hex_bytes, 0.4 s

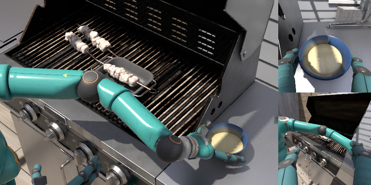R -198 837 658, 15 15 98, 97 -22 -11, 126, tips 0 -75 146, 12 74 147, -12 74 147. L 207 1038 889, 69 52 50, 58 1 -81, 126, tips 0 75 145, 12 -74 147, -12 -74 147. Camera 1078, -2 68 73, 100 4 0

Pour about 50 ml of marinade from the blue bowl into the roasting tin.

8008008008008008000008008008008008008008008008008017FC80580080080007E8007C0800800841800800841800
